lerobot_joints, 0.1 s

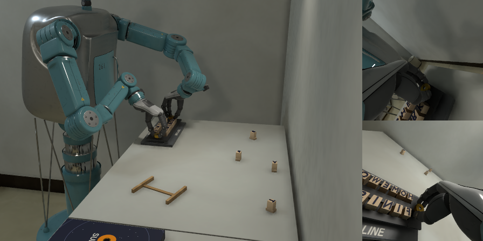R joints 34 25 -71 129 -14 -113 85, 383 -108 45, 13 -4 -99, 93 -34 14, 20, tips 16 30 124, 24 64 125, 6 65 125. L joints 84 11 -103 73 107 -107 -141, 388 116 44, -13 6 -99, 89 -44 -14, 19, tips 16 -31 123, 24 -63 125, 6 -65 125. Torso joints 268. Base. Camera 762 -1433 564, -20 93 -32, 98 21 0
{"right_j1.pos": 34.1, "right_j2.pos": 25.4, "right_j3.pos": -71.4, "right_j4.pos": 129.2, "right_j5.pos": -14.4, "right_j6.pos": -112.5, "right_j7.pos": 84.8, "right_grip.pos": 21, "right_thumb_x.pos": 15.9, "right_thumb_y.pos": 29.6, "right_thumb_z.pos": 124.3, "right_index_x.pos": 23.8, "right_index_y.pos": 63.5, "right_index_z.pos": 125.2, "right_middle_x.pos": 6.3, "right_middle_y.pos": 65.2, "right_middle_z.pos": 125.0, "left_j1.pos": 83.6, "left_j2.pos": 10.9, "left_j3.pos": -102.8, "left_j4.pos": 73.2, "left_j5.pos": 107.3, "left_j6.pos": -106.8, "left_j7.pos": -141.2, "left_grip.pos": 19, "left_thumb_x.pos": 15.7, "left_thumb_y.pos": -30.6, "left_thumb_z.pos": 123.3, "left_index_x.pos": 24.3, "left_index_y.pos": -63.1, "left_index_z.pos": 124.9, "left_middle_x.pos": 6.1, "left_middle_y.pos": -65.4, "left_middle_z.pos": 124.8, "t1.pos": 267.6, "forward.pos": 0.0, "left.pos": 0.0, "turn_left.pos": 0.0}

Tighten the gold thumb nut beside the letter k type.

{"right_j1.pos": 34.3, "right_j2.pos": 27.4, "right_j3.pos": -71.5, "right_j4.pos": 130.8, "right_j5.pos": -13.4, "right_j6.pos": -110.3, "right_j7.pos": 83.4, "right_grip.pos": 6, "right_thumb_x.pos": 15.9, "right_thumb_y.pos": 31.6, "right_thumb_z.pos": 123.9, "right_index_x.pos": 23.8, "right_index_y.pos": 63.0, "right_index_z.pos": 124.7, "right_middle_x.pos": 6.8, "right_middle_y.pos": 63.7, "right_middle_z.pos": 124.5, "left_j1.pos": 83.5, "left_j2.pos": 11.2, "left_j3.pos": -102.1, "left_j4.pos": 73.3, "left_j5.pos": 108.3, "left_j6.pos": -106.3, "left_j7.pos": -139.2, "left_grip.pos": 5, "left_thumb_x.pos": 15.2, "left_thumb_y.pos": -33.1, "left_thumb_z.pos": 122.8, "left_index_x.pos": 23.8, "left_index_y.pos": -62.1, "left_index_z.pos": 124.9, "left_middle_x.pos": 6.2, "left_middle_y.pos": -63.9, "left_middle_z.pos": 124.3, "t1.pos": 267.7, "forward.pos": 0.0, "left.pos": -0.1, "turn_left.pos": 0.0}
